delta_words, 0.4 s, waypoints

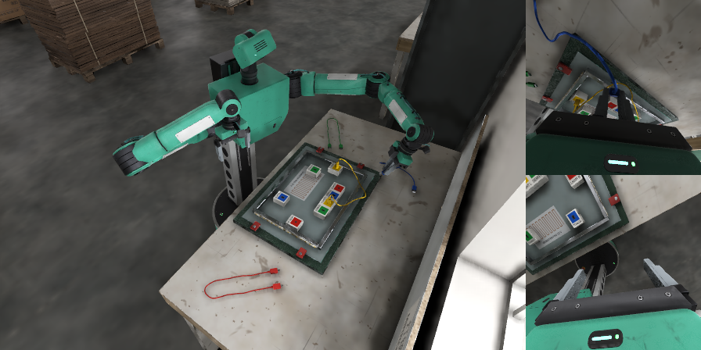R -130 754 857, 0 100 0, -79 0 -61, 110. L 497 921 901, -34 94 2, -6 0 -100, 17. Base. Camera 1053, -2 72 69, 100 3 0

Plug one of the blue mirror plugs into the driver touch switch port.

R right 0 tipaway 0 L left 45 up 20 near 9 tipnear 3 cw 23 tipright 10 close 17 B500500500
